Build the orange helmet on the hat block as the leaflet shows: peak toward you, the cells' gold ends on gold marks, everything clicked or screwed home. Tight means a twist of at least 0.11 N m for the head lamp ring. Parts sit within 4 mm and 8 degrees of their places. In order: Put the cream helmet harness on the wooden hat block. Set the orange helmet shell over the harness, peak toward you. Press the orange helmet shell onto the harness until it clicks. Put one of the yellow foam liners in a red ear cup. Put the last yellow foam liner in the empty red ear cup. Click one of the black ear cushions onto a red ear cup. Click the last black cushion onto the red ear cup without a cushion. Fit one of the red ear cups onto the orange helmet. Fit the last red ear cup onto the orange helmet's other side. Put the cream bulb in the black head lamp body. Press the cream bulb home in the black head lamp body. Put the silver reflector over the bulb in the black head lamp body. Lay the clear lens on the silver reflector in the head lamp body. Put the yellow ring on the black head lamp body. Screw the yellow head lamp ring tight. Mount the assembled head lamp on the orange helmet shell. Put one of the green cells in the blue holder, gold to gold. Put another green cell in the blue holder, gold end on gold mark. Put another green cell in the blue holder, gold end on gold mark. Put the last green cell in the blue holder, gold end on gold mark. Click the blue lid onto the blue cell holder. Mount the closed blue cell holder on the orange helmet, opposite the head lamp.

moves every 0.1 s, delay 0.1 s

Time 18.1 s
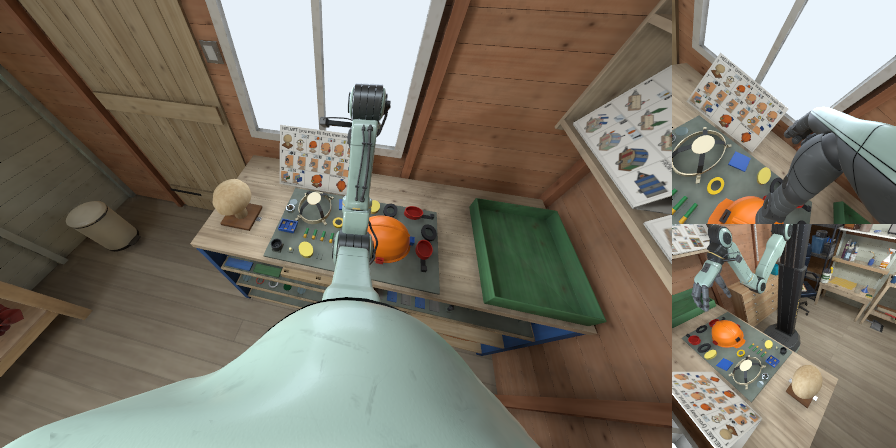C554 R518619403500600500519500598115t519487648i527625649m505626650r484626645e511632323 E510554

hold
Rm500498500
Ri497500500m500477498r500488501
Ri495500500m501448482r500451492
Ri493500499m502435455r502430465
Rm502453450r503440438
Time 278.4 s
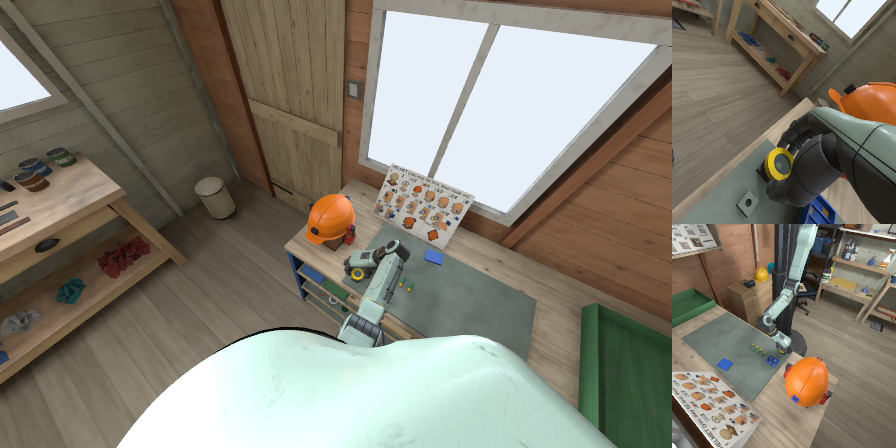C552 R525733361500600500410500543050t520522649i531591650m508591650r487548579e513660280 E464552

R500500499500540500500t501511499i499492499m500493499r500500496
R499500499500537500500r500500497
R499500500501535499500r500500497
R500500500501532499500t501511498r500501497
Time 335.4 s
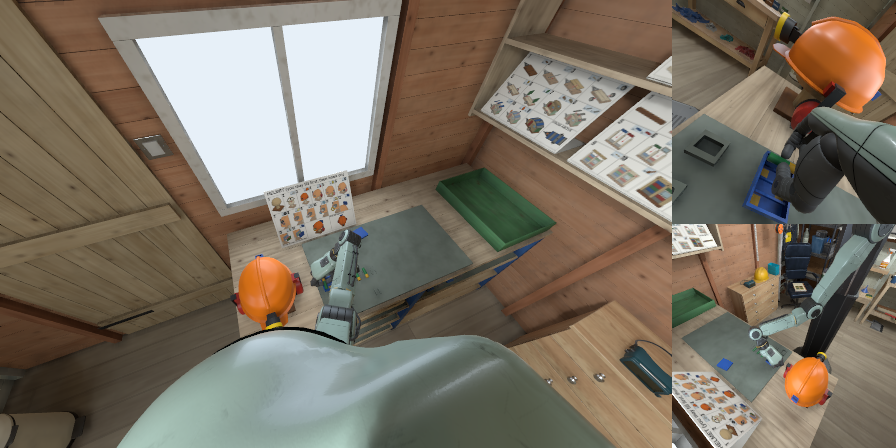C552 R488737353503600494404501471002t522541629i525568631m508554576r487552567e500659288 E464552

hold
R500501499
R500502499
R500502500499500499500
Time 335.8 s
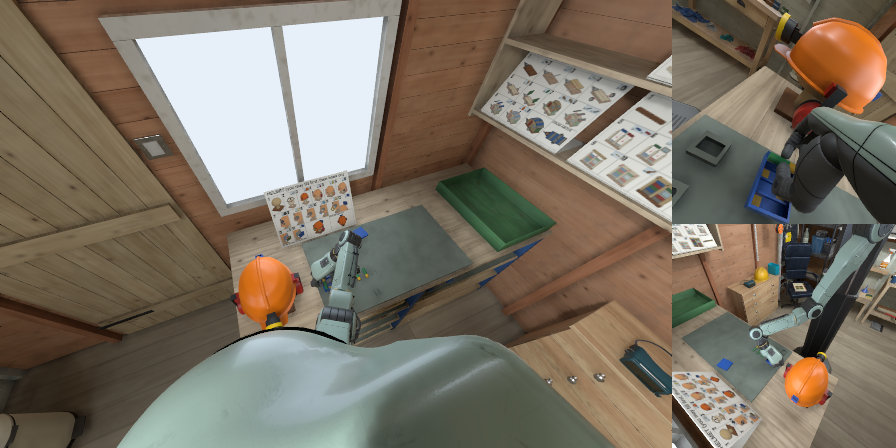C552 R488737352503600494404501471002t522541629i525568631m508554576r487552567e499659288 E464552

R499502501496500499500
R499501501495500499500t501504498i500496498
R500500502497500499500t500501499i500499499
Rt500499500i500501500
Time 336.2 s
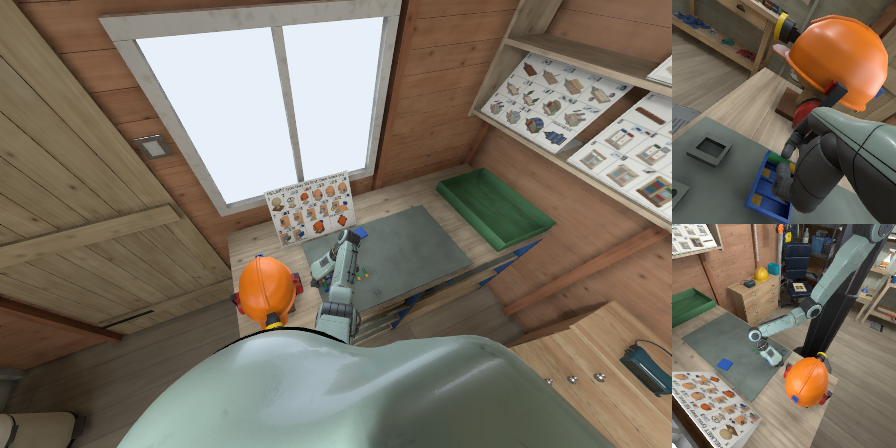C552 R488738352504599489404501471002t522541629i525568631m508554576r487552567e500657291 E464552

R500500500
Rt500499500i500501500
Rt500497500i499505500m500499504r500498504
Rt500496500i499506500m500498508r500499506
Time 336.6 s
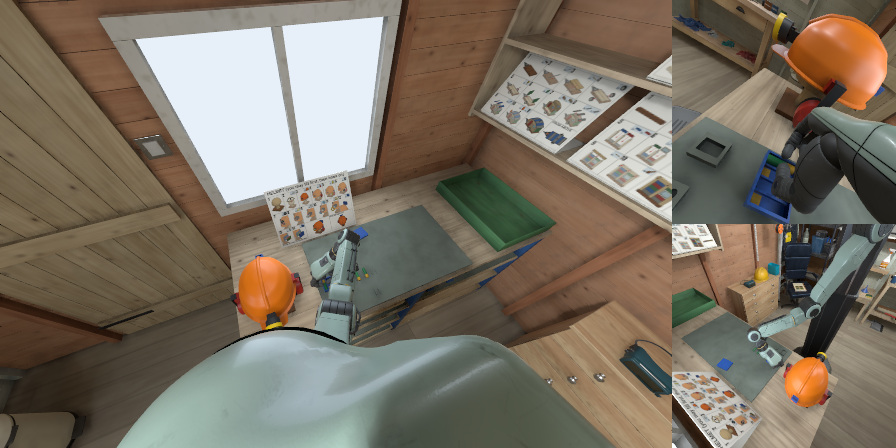C552 R488738353504599488404501471003t522540629i525569631m508554576r487552567e500657292 E464552

Rt500498500m500498509r500499506
Rm500500508r500499506
Rt500501500m500500506r500498505
Rm500500503r500498505
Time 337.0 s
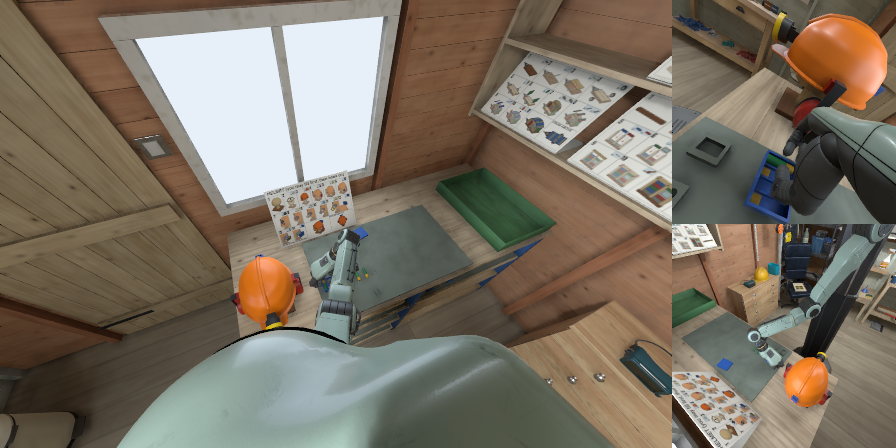C552 R488738352504599489404501471007t522537629i524575631m508552585r487550574e500657292 E464552

Rm500500502
hold
Rr500500501
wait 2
R500496500499501500500
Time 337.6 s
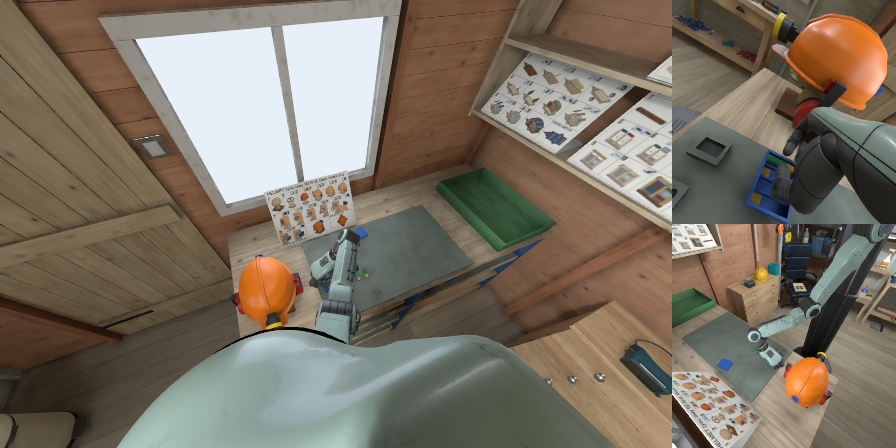C552 R488738352504599489404501471007t522538629i524575631m508552589r487548580e500657292 E464552

R500492500499502500500
R502488500500505499500
R503485500501510499500
R505484501500517499500
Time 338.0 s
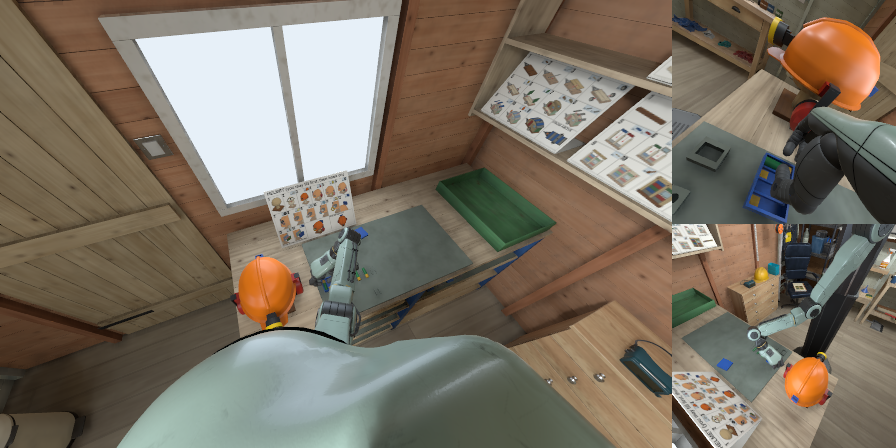C552 R488735352505599488403501475007t522538629i524575631m508552589r487548580e500658290 E464552

R509485503500522499500
R512488504500526499500
R514491504500528499500
R515493505500528499500
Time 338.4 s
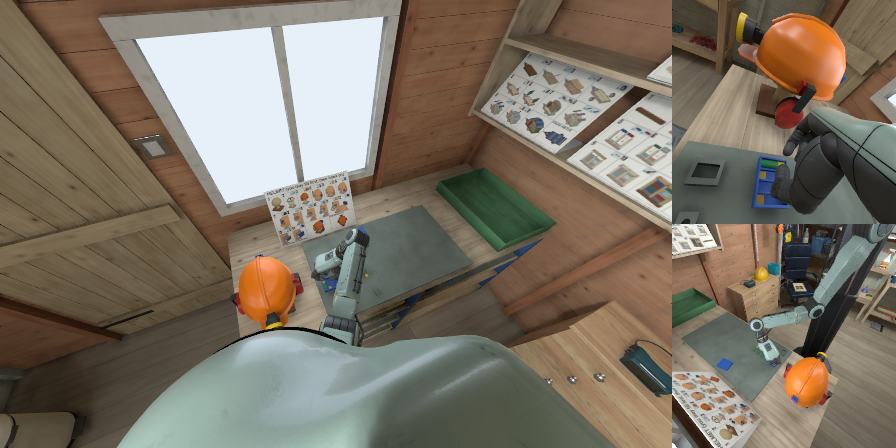C552 R492729354502599487400503507007t522538629i524575631m508552589r487548580e501662281 E464552

R516494505500528498500
R517495505500528498500
R517495505500528498500
R517496505500528498500
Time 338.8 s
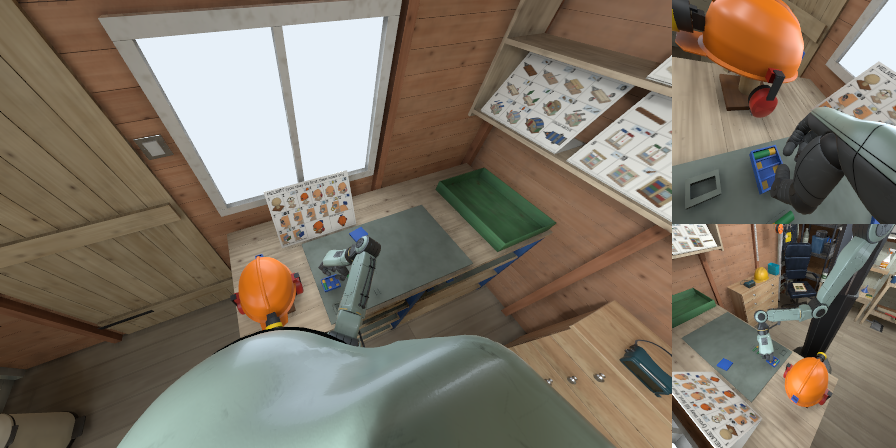C552 R499726356498599486413505549007t522538629i524575631m508552589r487548580e501665272 E464552

R516497506499528498500
R517498505499528498500
R517498505499528499500
R517499505499528499500
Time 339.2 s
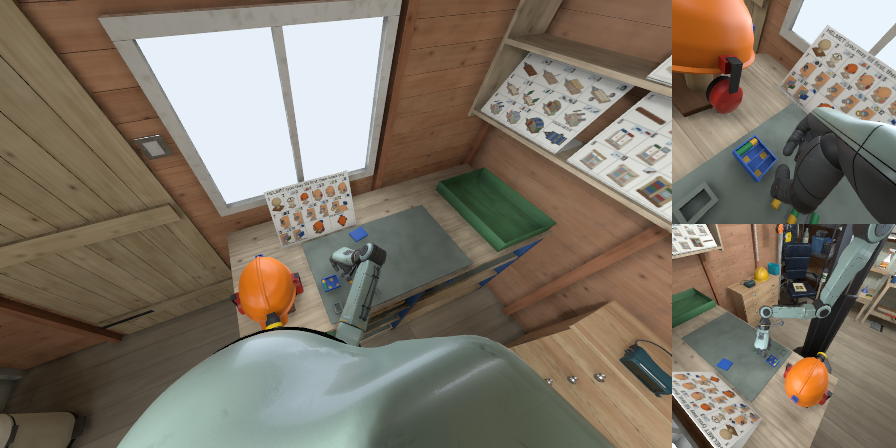C552 R505724358495599486438508578007t522538629i524575631m508552589r487548580e500667264 E464552

R517499505499528498500
R517499505499528498500
R517500505499528499500
R517501505499528499500
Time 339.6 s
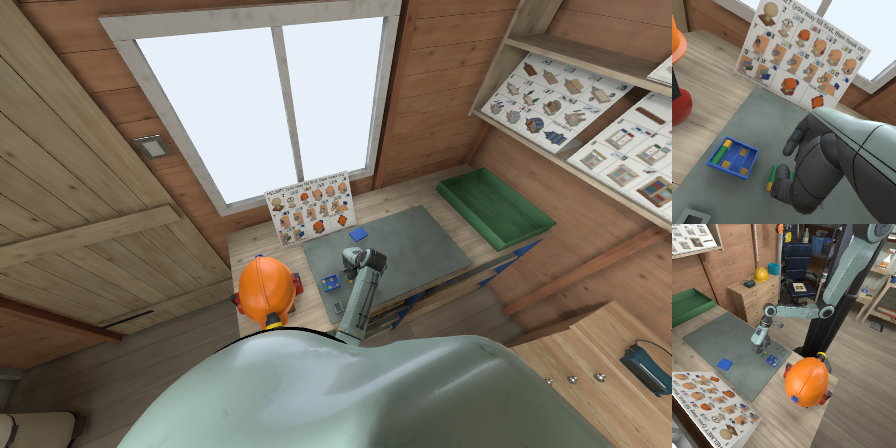C552 R514723361490599488483511598007t522538629i524575631m508552589r487548580e498668259 E464552

R517501506499528499500
R517501506498527499500
R517502505498527499500
R517503505498528499500
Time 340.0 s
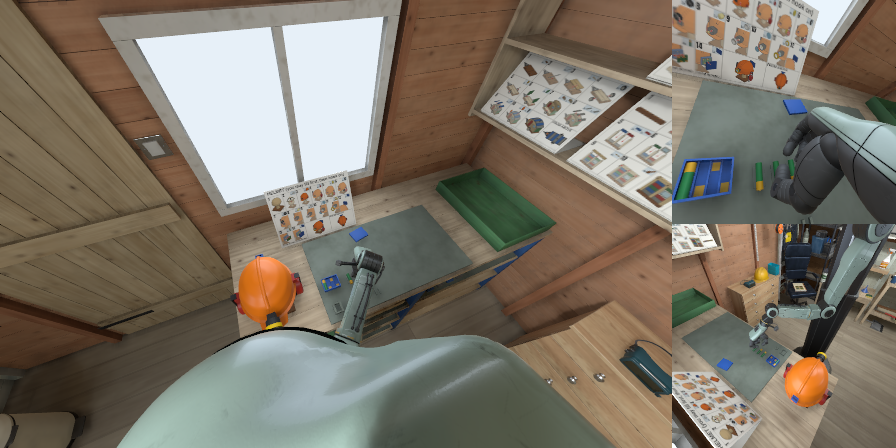C552 R522723363485598491526513596007t522538629i524575631m508552589r487548580e497669258 E464552

R517503505498528499500
R516504505499528499500
R515506504499528500500
R514509504498528500500
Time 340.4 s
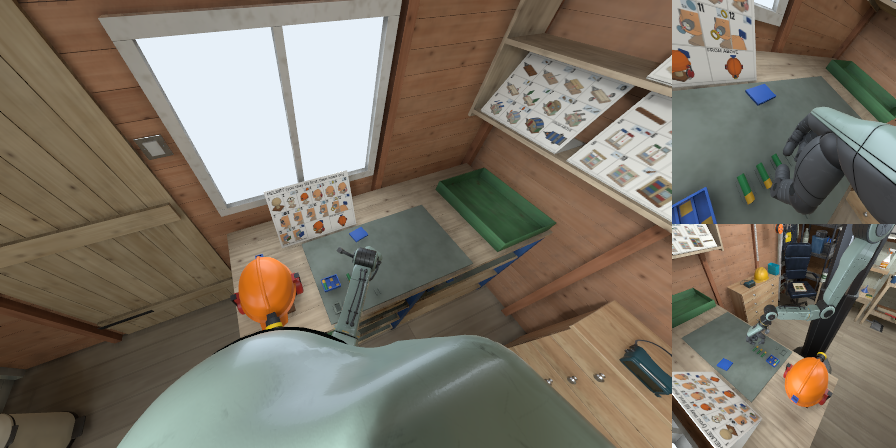C552 R529725365482598496564515575007t522538629i524575631m508552589r487548580e497668260 E464552

R512512503498526500500
R509513503499522500500
R506513501499517500500
R503511501499510500500
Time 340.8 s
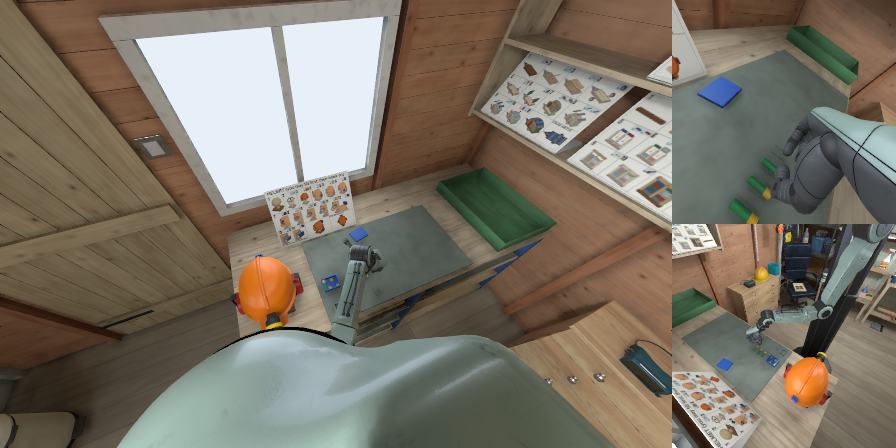C552 R535730367480598502588517545007t522538629i524575631m508552589r487548580e498667265 E464552

R501508500500505500500
R500504500
hold
hold
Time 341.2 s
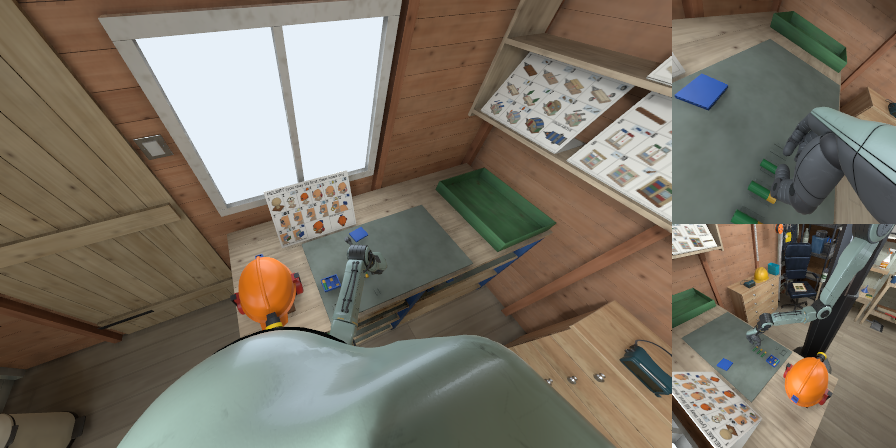C552 R536733367480598504592518535007t522538629i524575631m508552589r487548580e498667267 E464552

hold
hold
R500506499
R500512499
R500518500
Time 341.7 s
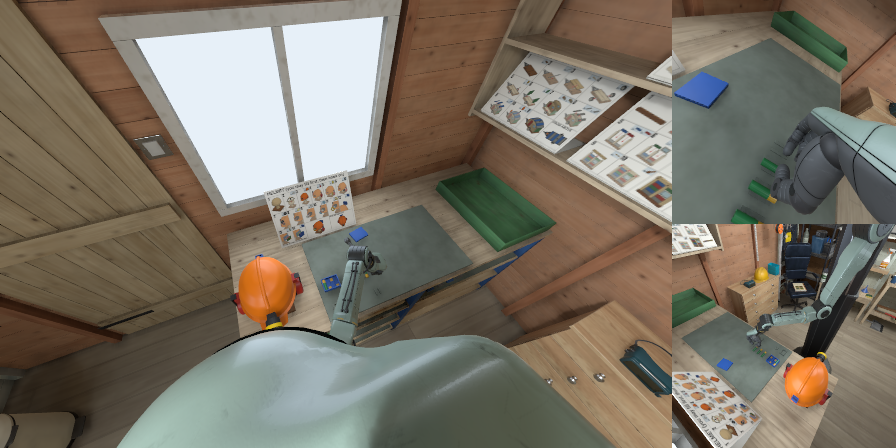C552 R536735367480598504592517535007t522538629i524575631m508552589r487548580e498667267 E464552

R500520500499500500500
R500517499
R500512500
R500507500
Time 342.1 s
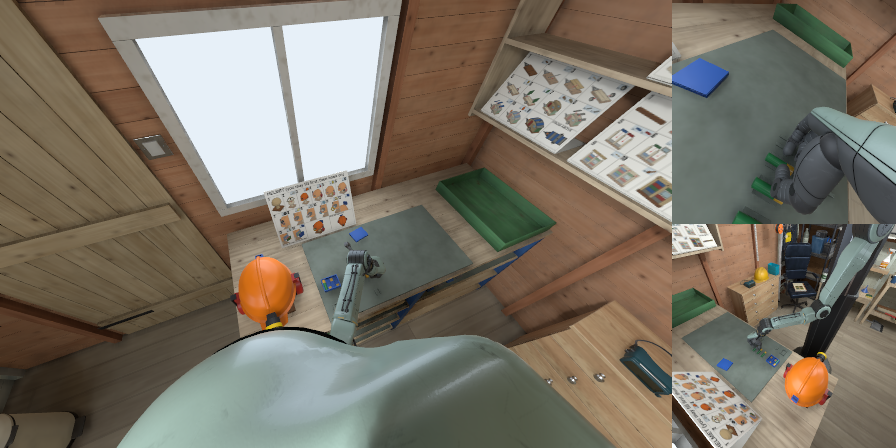C552 R536743367480598502592518535007t522538629i524575631m508552589r487548580e498666269 E464552

R500503500
hold
hold
Rt500501500i500497500
R500501500t500504500i501494500
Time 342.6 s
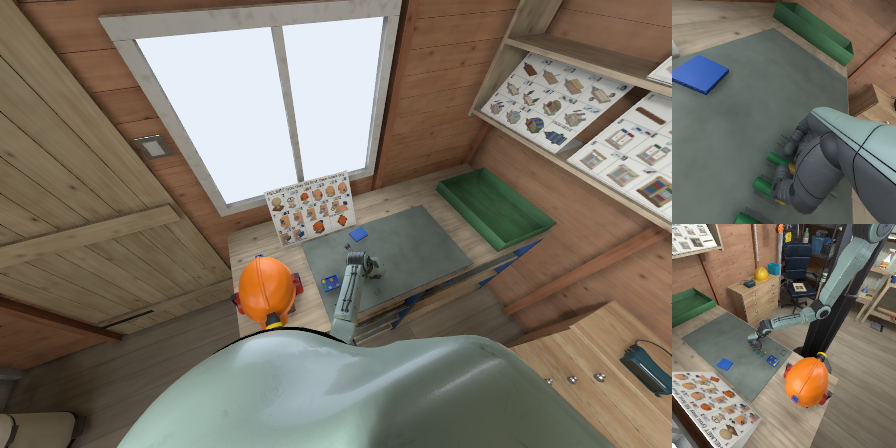C552 R536744367480598503592518535007t522538629i524575631m508552589r487548580e498666269 E464552

hold
Rt500504500i501494500
Rt500503500i501494500
Rt500498499i500497499
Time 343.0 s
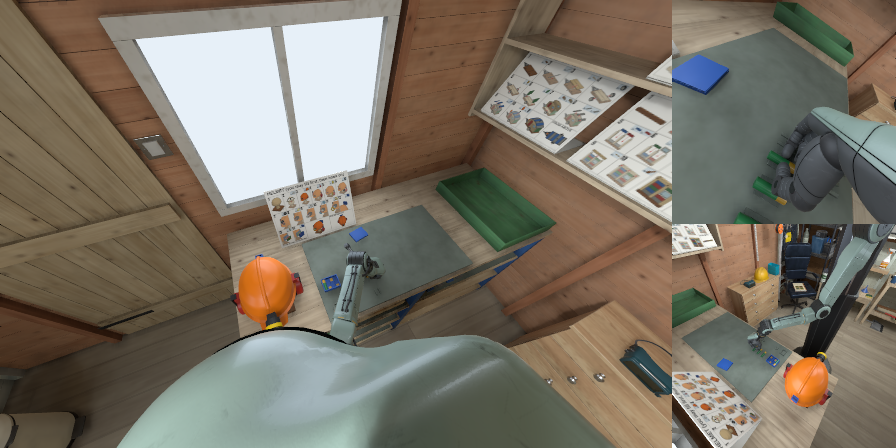C552 R536745367480598503592518535000t522541629i525569632m508552589r487548580e499666269 E464552

Rt500501498i500497498r500500499
Rt501504497i501496497m500500497r500500496
Rm500500496
Rt501506498i501496498r500500496
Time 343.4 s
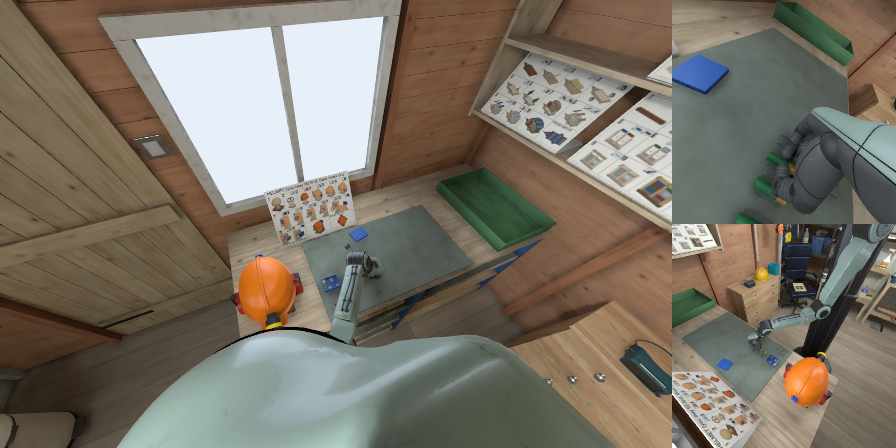C552 R536745367480598503592518535001t522540629i525568631m508552587r487549577e498666269 E464552

Rm500500496r500500497
Rm500500496r500500497
Rm500500496r500500497
Rm500500496r500501497
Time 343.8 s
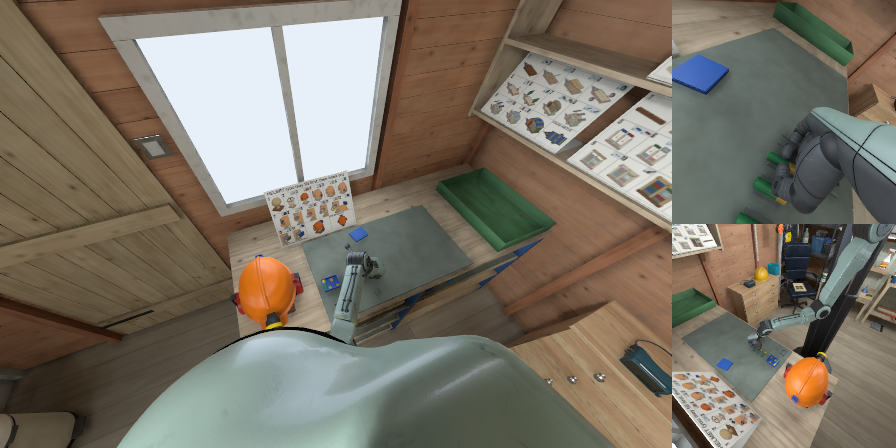C552 R536745367480598503592518535001t522540629i525568631m508552582r487549573e498666269 E464552

R500496500
R498491499m500500496r500501497
R494484498501501499500
R487476496501501498500
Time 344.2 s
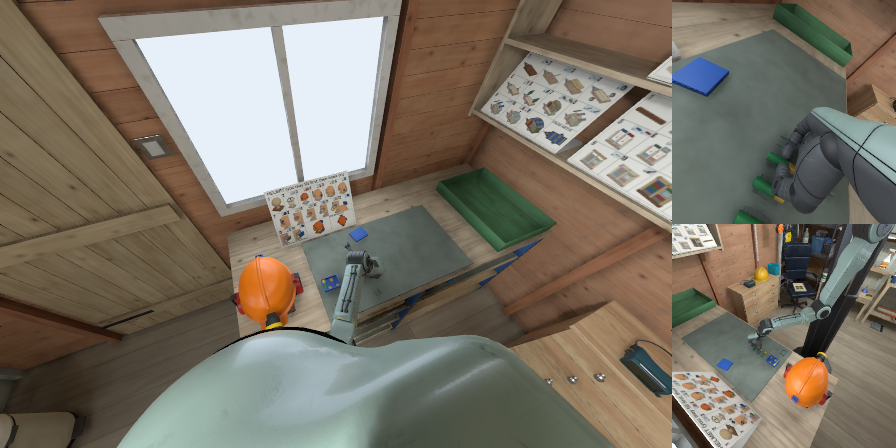C552 R535742366480598503592517535001t522540629i525568631m508552578r487550570e498666268 E464552

R476472492501500497500m500502499r500501498
R465472488501500496500
R454477484502500495500
R448484482502500495500
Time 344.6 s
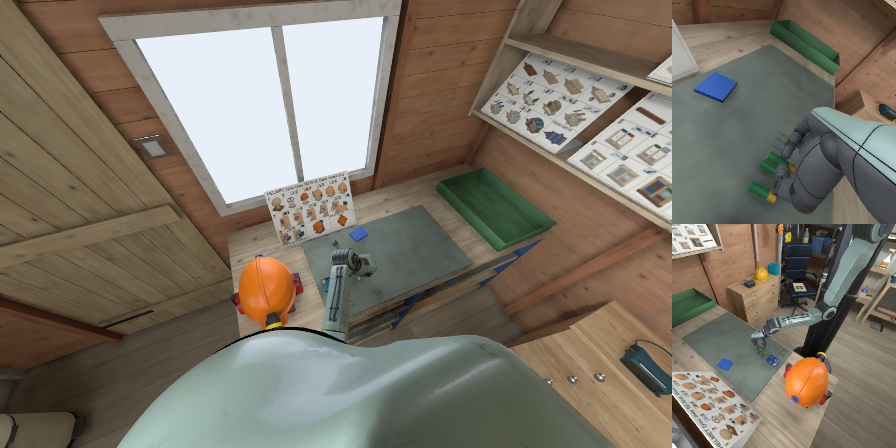C552 R523730363486599506593511534002t522540629i525568631m508554576r487551568e494668261 E464552

R447493481501500496500
R449501482501500496500
R457509485501500497500
R468514489501500498500
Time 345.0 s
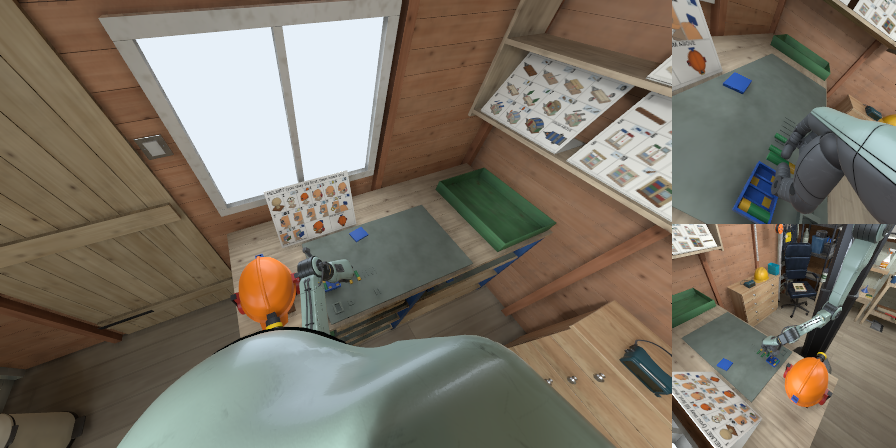C552 R501728355494599509594502534002t522540629i525568631m508554576r487551567e490670251 E464552

R481514493500500499500
R491511497500500500500
R497507499
R499502500
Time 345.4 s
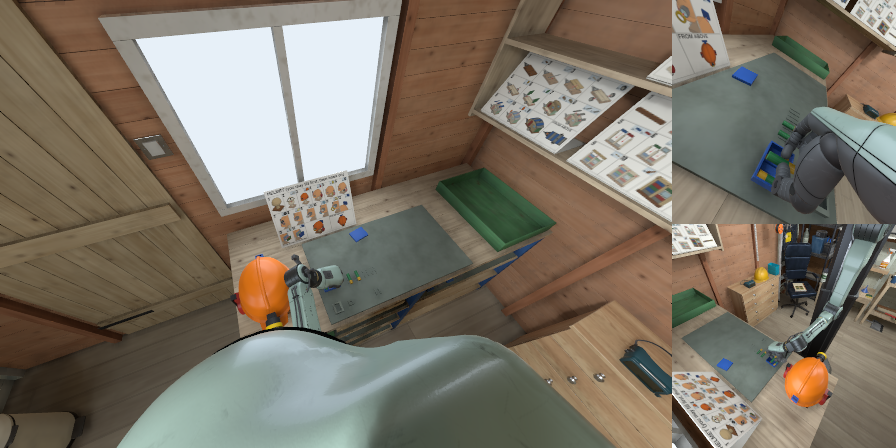C552 R494733353497599510594500534002t522540629i525568631m508554576r487551567e489670249 E464552

hold
hold
hold
R501502499498500499500
R501505498497501499500
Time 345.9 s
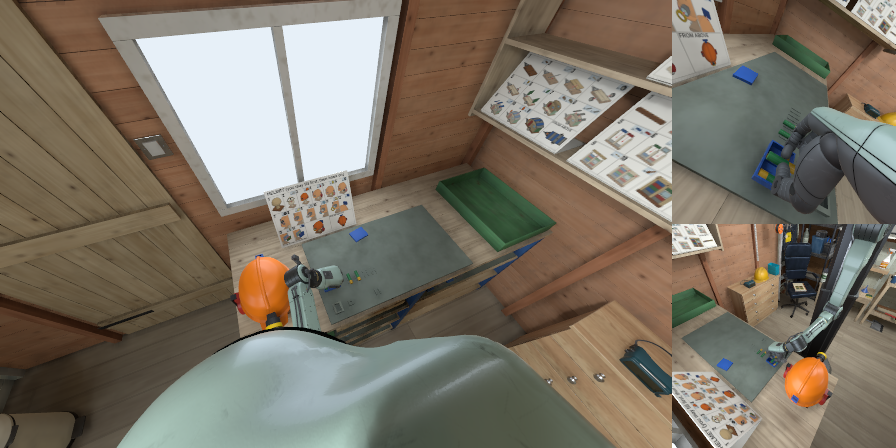C552 R493733353496600509594500534002t522540629i525568631m508554576r487551567e489670250 E464552

R501507498497501499500
R500508499498500499500
R500507499499500499500
R500504500
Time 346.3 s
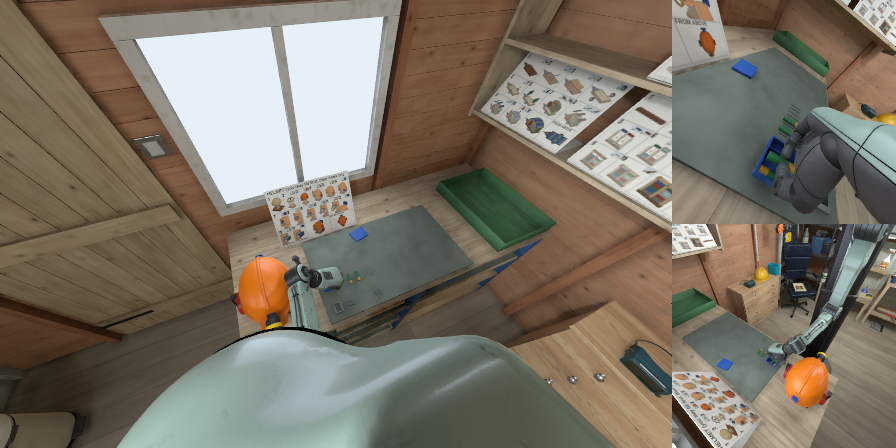C552 R494737352498600505594500533002t522540629i525568631m508554576r487551567e489670251 E464552

R500502501
R499501502
R499500502
R499500502
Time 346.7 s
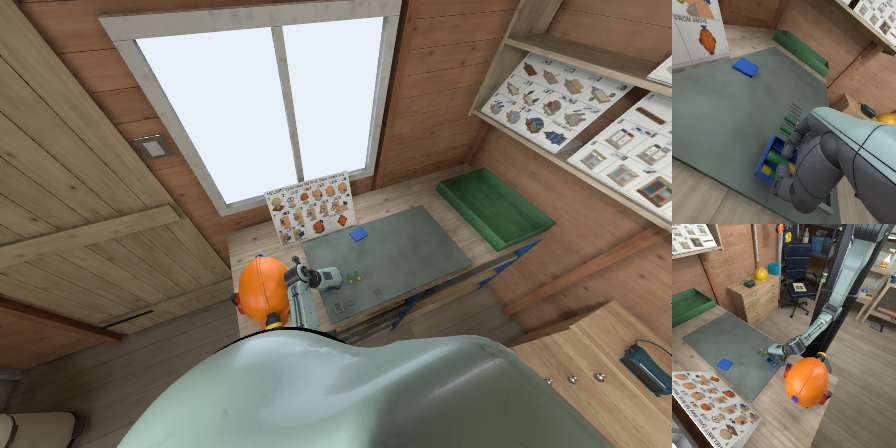C552 R494737352498600505594500533002t522540629i525568631m508554576r487551567e488670252 E464552

hold
R500501501
R500501500
R500502500501500501500
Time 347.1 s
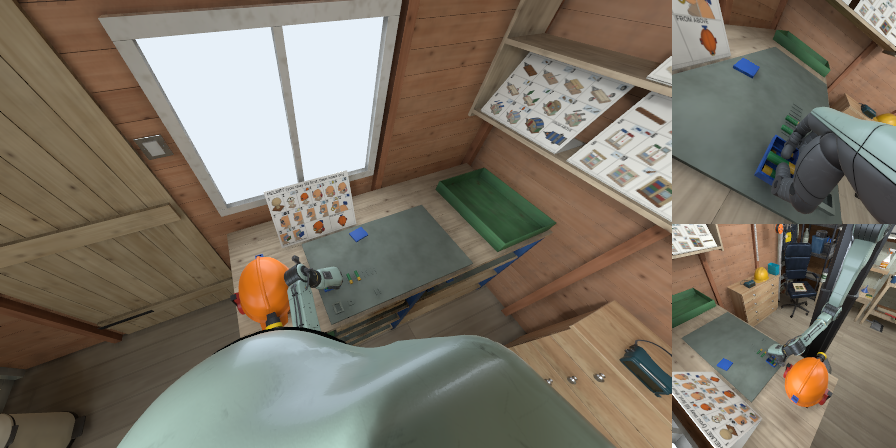C552 R493738353498600505594500533002t522540629i525568631m508554576r487551567e488669253 E464552

R500502499503500501500
R501501499505500502500t500504498i500496498r500501500
Rt500501499i500499499
R500500499t500499500i500501500r500499500
